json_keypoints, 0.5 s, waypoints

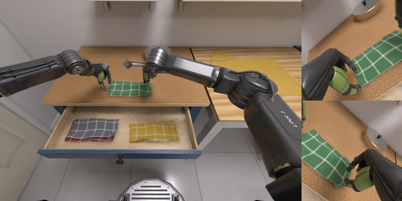R 582 24 875, 0 8 -100, 99 13 1, 11, tips 15 23 125, 21 55 125, 7 44 74, -10 40 66, -22 39 60. L 579 222 874, 2 -9 -100, -99 13 -4, 29, tips 13 -6 124, 21 -56 126, 7 -44 74, -10 -40 66, -22 -39 60. Base. Head 0 50. Camera 100 2 1308, 64 0 -77, 0 -100 0
{"right": {"points": [581.9, 14.2, 994.4, 566.3, 21.9, 874.7, 597.3, 26.0, 875.0], "thumb": [15.1, 23.2, 124.6], "index": [21.2, 55.3, 125.4], "middle": [6.6, 43.7, 74.4], "ring": [-10.2, 40.4, 66.0], "little": [-21.6, 39.3, 59.7]}, "left": {"points": [576.4, 232.9, 993.4, 555.0, 225.4, 873.1, 603.5, 218.9, 874.8], "thumb": [12.6, -5.8, 124.3], "index": [20.9, -55.5, 125.6], "middle": [6.6, -43.9, 74.0], "ring": [-10.1, -40.1, 65.8], "little": [-21.5, -39.3, 59.9]}, "base": [0.0, 0.0, 0.000], "head": [0.001, 0.873]}

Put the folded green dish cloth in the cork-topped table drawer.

{"right": {"points": [582.0, 14.0, 994.4, 556.6, 20.4, 874.5, 607.0, 27.1, 875.0], "thumb": [12.1, 3.2, 124.6], "index": [21.3, 55.5, 125.4], "middle": [6.6, 43.7, 74.5], "ring": [-10.2, 40.4, 66.1], "little": [-21.3, 38.7, 58.9]}, "left": {"points": [576.5, 232.8, 993.3, 554.7, 225.6, 873.0, 603.9, 218.9, 874.7], "thumb": [12.2, -5.3, 124.0], "index": [20.9, -56.0, 125.5], "middle": [6.6, -44.0, 74.5], "ring": [-10.2, -40.0, 65.8], "little": [-21.3, -39.3, 59.9]}}
